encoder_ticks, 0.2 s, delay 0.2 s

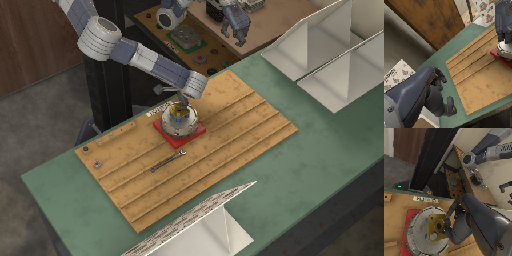R joints 5 88 -126 58 -31 73 61, 427 -8 109, -3 1 -100, -86 50 3, 1, tips 17 34 106, 19 56 108, 7 45 64, -10 42 57, -22 41 52. L joints -6 3 27 136 12 -103 -15, 363 259 202, 0 0 -100, -100 0 0, 24, tips 16 -20 106, 16 -74 108, 6 -44 74, -10 -40 66, -22 -39 59. Torso joints 632. Base. Camera 1306 -699 1303, -49 42 -76, 61 79 3
2108,3050,614,2703,1695,2884,2742,1,17,34,106,19,56,108,7,45,64,-10,42,57,-22,41,52,1983,2081,2358,3594,2184,876,1876,24,16,-20,106,16,-74,108,6,-44,74,-10,-40,66,-22,-39,59,632,0,0,2048

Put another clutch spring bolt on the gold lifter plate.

2106,3050,615,2703,1696,2883,2743,0,18,35,106,20,54,107,7,44,67,-10,41,59,-21,40,54,1983,2081,2358,3595,2185,876,1876,24,16,-20,106,16,-74,108,6,-44,74,-10,-41,66,-21,-39,60,632,0,0,2048
